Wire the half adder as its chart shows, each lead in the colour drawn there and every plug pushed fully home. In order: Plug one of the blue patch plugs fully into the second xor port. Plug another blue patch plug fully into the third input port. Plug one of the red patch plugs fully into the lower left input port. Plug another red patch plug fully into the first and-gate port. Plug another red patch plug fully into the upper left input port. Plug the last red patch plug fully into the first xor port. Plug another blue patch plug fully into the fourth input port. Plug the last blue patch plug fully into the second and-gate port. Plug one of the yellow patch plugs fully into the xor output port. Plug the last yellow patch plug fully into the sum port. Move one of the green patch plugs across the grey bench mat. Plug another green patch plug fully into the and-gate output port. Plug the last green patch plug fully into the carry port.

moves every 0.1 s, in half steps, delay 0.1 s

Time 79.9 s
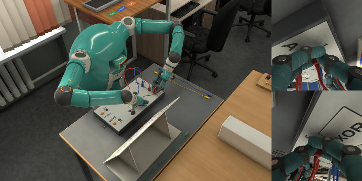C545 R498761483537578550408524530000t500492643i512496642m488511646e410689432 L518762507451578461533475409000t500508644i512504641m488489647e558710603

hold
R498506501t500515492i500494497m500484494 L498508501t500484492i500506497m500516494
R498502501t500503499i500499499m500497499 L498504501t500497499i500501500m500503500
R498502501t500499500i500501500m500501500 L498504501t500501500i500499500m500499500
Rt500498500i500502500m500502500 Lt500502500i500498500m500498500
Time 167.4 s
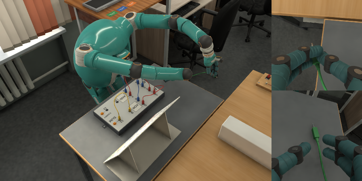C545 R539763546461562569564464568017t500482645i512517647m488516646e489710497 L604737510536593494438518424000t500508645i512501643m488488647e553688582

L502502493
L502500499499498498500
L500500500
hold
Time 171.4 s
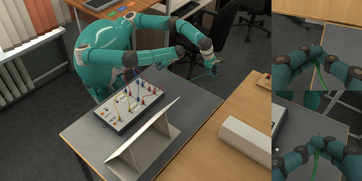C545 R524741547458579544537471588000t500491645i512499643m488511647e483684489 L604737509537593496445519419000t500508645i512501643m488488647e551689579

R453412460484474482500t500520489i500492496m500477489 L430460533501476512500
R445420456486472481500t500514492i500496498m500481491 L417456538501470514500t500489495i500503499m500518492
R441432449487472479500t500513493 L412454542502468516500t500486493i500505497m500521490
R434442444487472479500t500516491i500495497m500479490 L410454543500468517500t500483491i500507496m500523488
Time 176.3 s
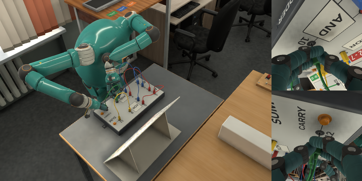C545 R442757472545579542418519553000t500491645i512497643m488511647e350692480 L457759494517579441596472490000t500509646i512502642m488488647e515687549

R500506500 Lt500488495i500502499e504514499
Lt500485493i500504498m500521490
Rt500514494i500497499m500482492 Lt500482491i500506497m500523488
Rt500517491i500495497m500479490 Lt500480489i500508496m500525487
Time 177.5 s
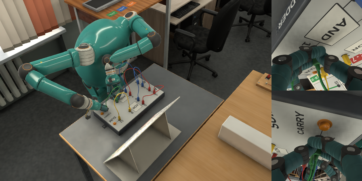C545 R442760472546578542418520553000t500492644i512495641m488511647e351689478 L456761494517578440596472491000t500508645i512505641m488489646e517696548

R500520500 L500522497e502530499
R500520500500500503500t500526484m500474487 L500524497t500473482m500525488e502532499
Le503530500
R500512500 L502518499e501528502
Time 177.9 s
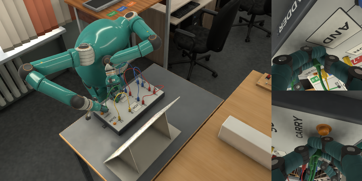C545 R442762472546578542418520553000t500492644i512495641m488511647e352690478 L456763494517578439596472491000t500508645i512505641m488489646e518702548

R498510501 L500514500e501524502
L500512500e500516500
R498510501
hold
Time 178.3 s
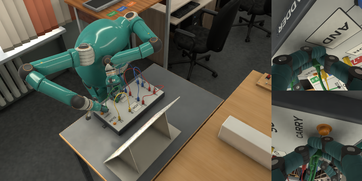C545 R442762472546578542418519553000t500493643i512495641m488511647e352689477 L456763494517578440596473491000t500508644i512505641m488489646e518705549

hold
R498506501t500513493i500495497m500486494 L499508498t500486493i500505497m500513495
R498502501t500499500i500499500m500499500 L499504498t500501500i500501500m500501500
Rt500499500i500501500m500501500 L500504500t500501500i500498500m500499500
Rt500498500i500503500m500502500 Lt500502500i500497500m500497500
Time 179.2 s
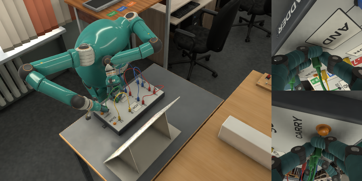C545 R442762472545579542418519553005t500487644i512502642m488516647e352689478 L456763494517579440596472491005t500513644i512498642m488483646e518705548

R487480489498498501500i500514505 L495480516503502500500t500503501i500485505m500501500
R477458479495498504500i500513505m500499500 L491460529504504502500i500486504
R482430479491496509500t500499500i500506502 L492430523508506504500i500493502
R493410483489492513500i500501500e498498501 L497408510515508507500i500499500
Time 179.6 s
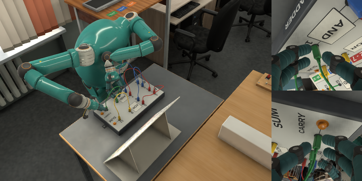C545 R439755469543581540417519552017t500483645i512517647m488517647e350689480 L455756498515580442596474488017t500517645i512483646m488483646e519703549

R499404486488490514500 L499400498519510506500
R503404483485490513500 L500398493519510506500
R504402485483490515500i500499500 L500398493519510506500i500501500
R503404488486490515500e530488466 L501400492519510506500
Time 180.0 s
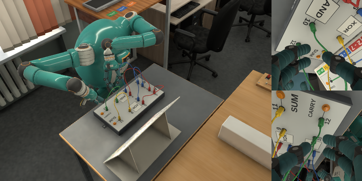C545 R438733466532589533412516544017t500483645i512517647m488517647e351688479 L455734498507588453596480478017t500517645i512483646m488483646e521692551

R505416489488492514500e530492466 L501412492516510505500
R505430489488492511500 L500428493514508505500
R502446493491494509500 L499446496511506502500
R502462496494496505500 L499460496508504501500
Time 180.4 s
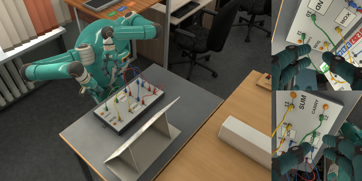C545 R439716464522594526408511537017t500483645i512517647m488517647e358685472 L455716496501593463594487469016t500517645i512483646m488483646e519683551

R502482499 L499480498
hold
R500500500
hold
hold
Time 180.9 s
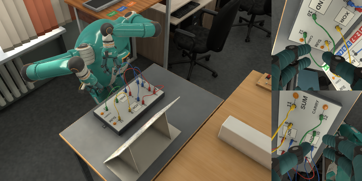C545 R439712463520595524407511536017t500483645i512516647m488517647e360684470 L455712496500594466594488468016t500517645i512483646m488483646e517680551

hold
L502500499
hold
hold
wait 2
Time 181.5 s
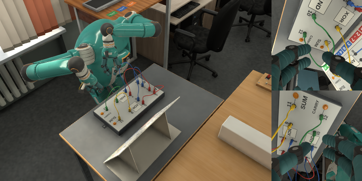C545 R439712463520595524407511536017t500483645i512516647m488517647e360684470 L455712496500594466594488468016t500517645i512483646m488483646e517680552

hold
hold
hold
hold
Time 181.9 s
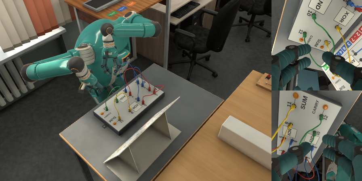C545 R439712463520595524407511536017t500483645i512516647m488517647e360684470 L455712496500594466594488468016t500517645i512483646m488483646e517680552

hold
hold
hold
hold
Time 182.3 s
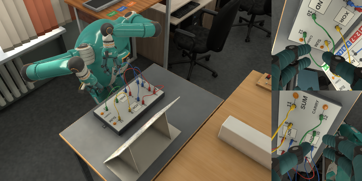C545 R439712463520595524407511536017t500483645i512516647m488517647e360684470 L455712496500594466594488468016t500517645i512483646m488483646e517680552

done
